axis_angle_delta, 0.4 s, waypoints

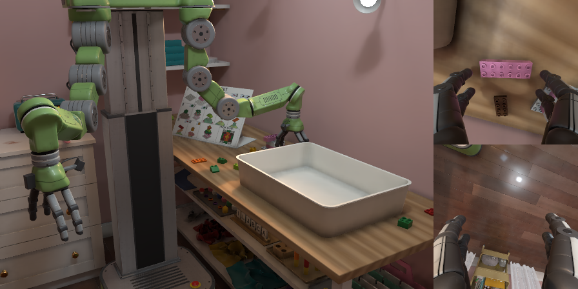R 587 -436 158, 0 0 -100, 94 35 0, 126, tips 18 -74 147, 18 74 147, -18 74 147, -18 -74 147. L 174 603 43, 0 0 -100, -94 -35 0, 111, tips 19 64 147, 18 -63 147, -18 -63 147, -18 63 147. Base. Camera 1541 -514 627, -84 45 -30, 48 88 -1

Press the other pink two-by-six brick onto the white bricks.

right position: 0.0 0.0 0.0
left position: 0.0 0.1 -2.3; rotation: 0.32 0.01 -0.95 0.4; gripper: 9.1; thumb: 0.0 -0.7 0.1; index: 0.0 0.9 0.1; middle: 0.0 1.0 0.1; ring: 0.0 -0.9 0.1
